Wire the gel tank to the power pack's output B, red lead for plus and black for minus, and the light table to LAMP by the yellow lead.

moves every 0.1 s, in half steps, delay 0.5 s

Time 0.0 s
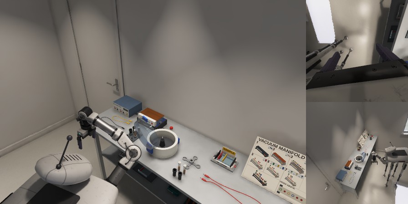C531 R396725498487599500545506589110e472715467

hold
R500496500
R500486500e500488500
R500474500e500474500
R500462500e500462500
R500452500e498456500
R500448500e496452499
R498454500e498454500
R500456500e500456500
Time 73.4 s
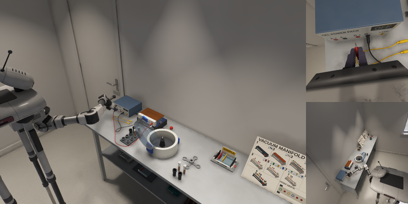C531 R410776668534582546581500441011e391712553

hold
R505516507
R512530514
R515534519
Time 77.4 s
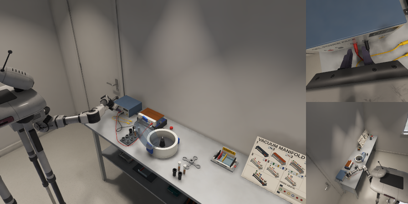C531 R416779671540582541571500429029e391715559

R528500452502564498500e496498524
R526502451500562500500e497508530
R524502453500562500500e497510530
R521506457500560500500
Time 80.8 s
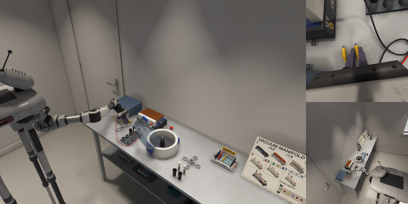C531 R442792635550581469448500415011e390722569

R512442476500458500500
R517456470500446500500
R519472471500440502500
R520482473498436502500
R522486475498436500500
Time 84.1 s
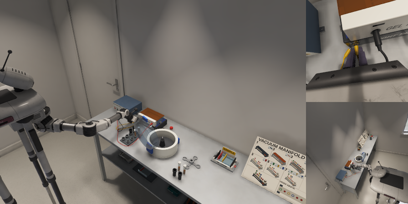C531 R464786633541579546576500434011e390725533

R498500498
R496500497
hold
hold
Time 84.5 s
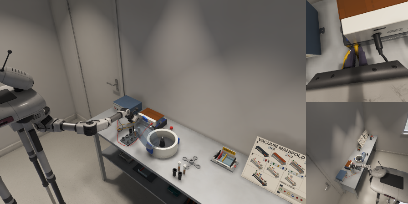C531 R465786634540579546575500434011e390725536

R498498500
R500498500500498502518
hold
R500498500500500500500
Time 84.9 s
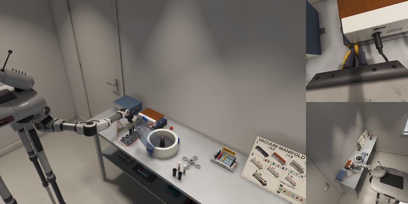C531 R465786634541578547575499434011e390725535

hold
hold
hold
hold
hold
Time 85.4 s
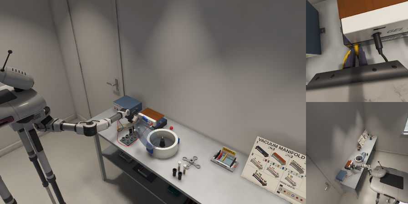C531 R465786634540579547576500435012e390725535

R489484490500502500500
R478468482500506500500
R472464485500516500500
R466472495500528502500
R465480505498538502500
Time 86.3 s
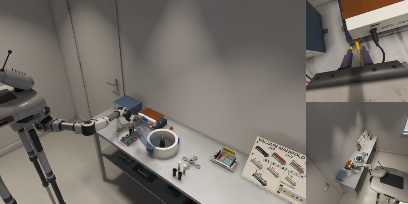C531 R461780632544578543570500429029e389720531

R468504521500548502500
R473502516500538502500
R480502511500528502500
R489500506
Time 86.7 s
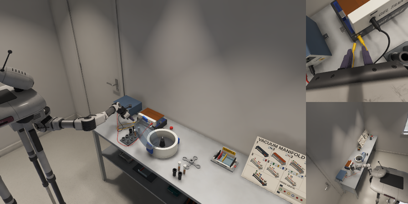C531 R453778634553580527545500411029e389714535

hold
R500500500500500500500
hold
R502504500
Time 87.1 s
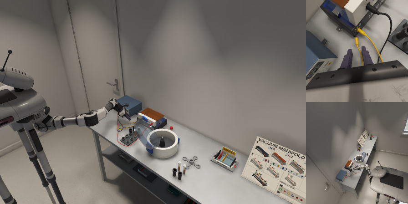C531 R447779637557582509515500401029e391713547

R520512501
R538522502500502500500
R548530503
R546532503
R534530503
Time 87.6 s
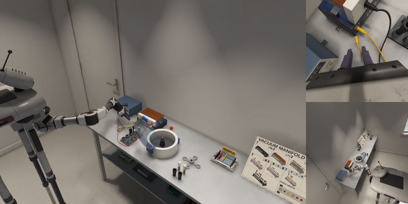C531 R446779638557582506511500401029e391713549

R520528501
R508528501500500500500
R502528500
R500518500
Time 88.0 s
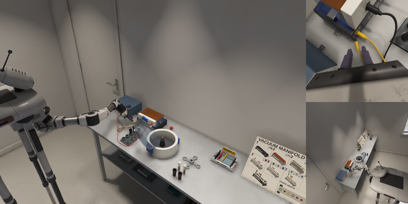C531 R454784639557582506510500401029e391716552

hold
hold
R500504500500500500471
hold
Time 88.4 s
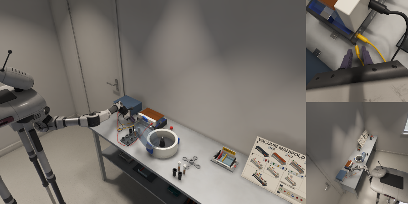C531 R457790639557582506510500401029e391721555

hold
hold
hold
hold
hold
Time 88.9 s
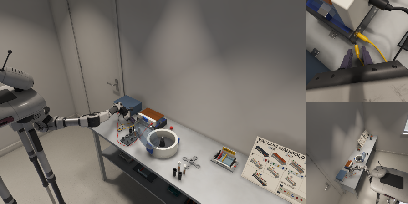C531 R457791639557582506510500401028e391722555

hold
R486484498
R469464501500496500500
R447448516500478500500
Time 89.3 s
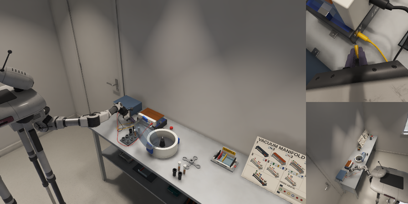C531 R457791639557582506510500401011e391722555

R431450530500458502500e496458461
R429464541500444502500
R432480546500438502500
R436488547500436502500
R441488543500440500500
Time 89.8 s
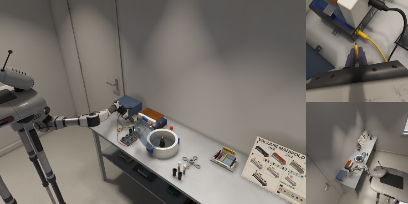C531 R453787640557582508513500401010e391719553

R455490531500456500500
R468494521500470500500
R484496512500484500500
R491498505500492500500
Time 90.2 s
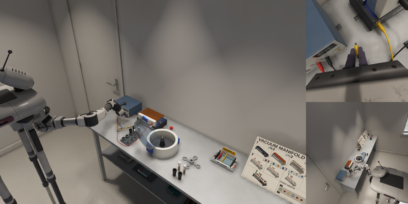C531 R436780649547582532556500417010e391713544

hold
hold
hold
R505518507
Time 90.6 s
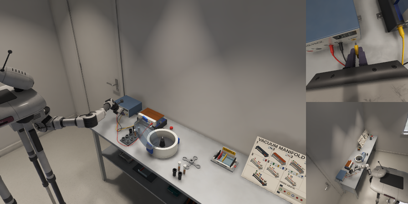C531 R429778654539582543574500433011e390713543

R510534512
R512538514
R512528512
R512514512
R510506512
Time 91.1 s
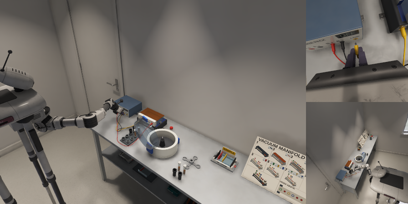C531 R429778654538582544575500434011e390713542

R510502514
R512500514
R514500514
R515500519500498500500
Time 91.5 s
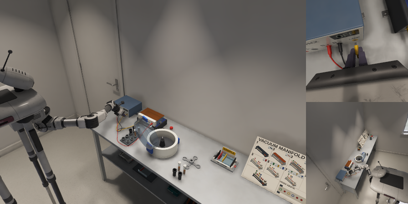C531 R431785657538582544575500434011e391718546

R516500517
hold
hold
R503500505
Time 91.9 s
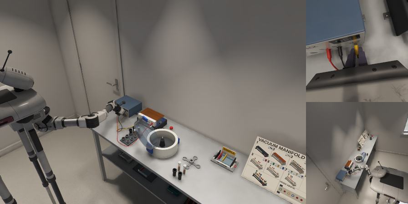C531 R433785659537582543575500434011e391718549

R500500498
R498500498
hold
hold
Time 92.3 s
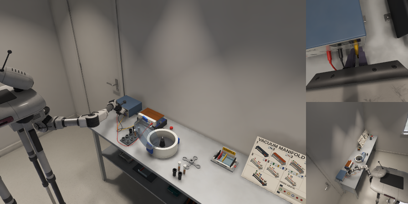C531 R434785660536583543576500435011e391719551

R500500500
R500500500500500500518
R502500500
hold
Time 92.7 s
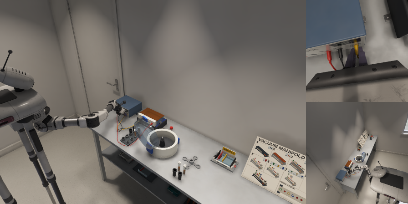C531 R434785660537582544576500435010e391719550

hold
hold
hold
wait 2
R491482491
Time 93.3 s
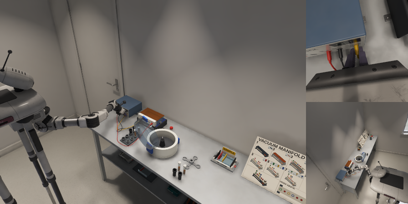C531 R434785660537582544576500435020e391719550

R481460481500500500507
R471434467
R466418460500500500520
R462406456
R460402455500500500523
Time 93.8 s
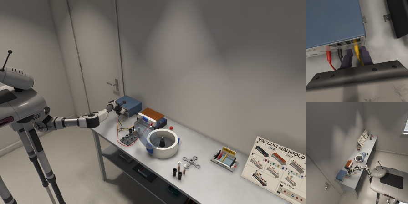C531 R434785660537582544576500435028e391719550

R460404457e475434452
R464412460500500500505e474440458
R472432469e481460469
R483452479
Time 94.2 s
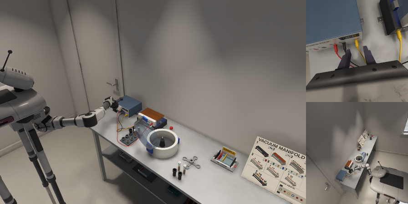C531 R427768652538582544576500435049e389708539

R491476491
R497492495498500502500
hold
R500500502500500500500
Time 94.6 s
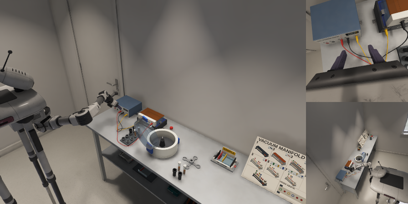C531 R420751644538581544576500435066e385698531

hold
hold
hold
hold
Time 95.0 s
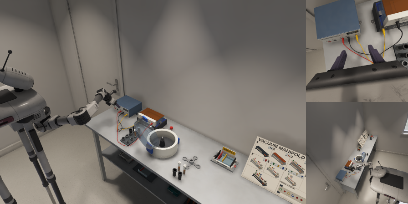C531 R418746642537582543576500435066e384695528

hold
hold
hold
hold
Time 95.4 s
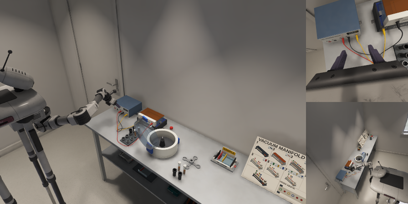C531 R418746642538582543576500435066e384695528

hold
hold
hold
hold
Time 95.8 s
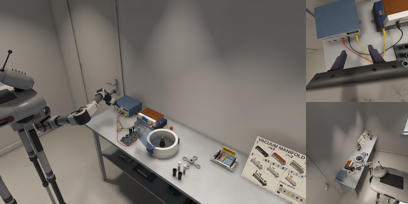C531 R418746642538582543576500435066e384695528

done
